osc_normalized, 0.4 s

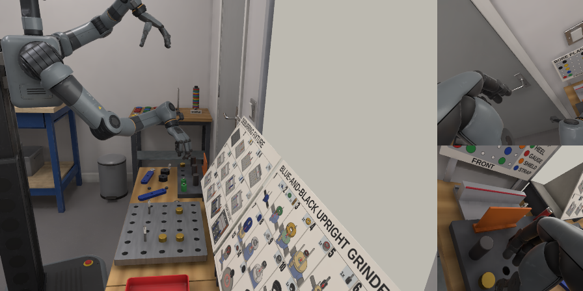R 594 -112 902, -1 -1 -100, 34 -94 1, 29, tips 17 24 124, 26 70 125, 6 70 124, -13 40 67. L 512 34 1384, 0 0 -100, -100 0 0, 96, tips 17 13 122, 29 -106 123, 6 -107 125, -18 -107 121. Base. Camera 159 -1385 1412, 41 85 -32, 91 -42 4

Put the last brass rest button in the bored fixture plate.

[0.027, 0.063, -0.036, 0.000, 0.000, 0.000, 0.40, 0.000, 0.000, 0.000, 0.000, 0.000, 0.000, 0.000, 0.000, 0.000, 0.000, 0.000, 0.000, 0.001, 0.002, 0.000, 0.000, 0.000, 0.000, -1.00, 0.000, 0.000, 0.000, 0.000, 0.000, 0.000, 0.000, 0.000, 0.000, 0.000, 0.000, 0.000, 0.000, 0.000, 0.000]
